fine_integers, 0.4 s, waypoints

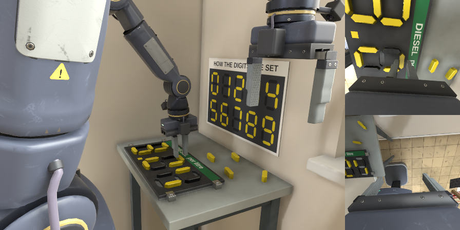R 422 -170 277, 0 0 -100, 0 -100 0, 110. L 462 238 35, 7 -1 -100, 100 -2 7, 22. Base. Camera 102 -439 360, 42 87 -25, 90 -44 0
42199,-16993,27737,31416,2,-32,11000,46233,23780,3497,22117,21577,675,2204,0,0,0

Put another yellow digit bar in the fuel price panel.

42207,-17001,27728,31417,2,-16,11000,54007,22432,4434,23447,20704,163,2204,-2,25,-5
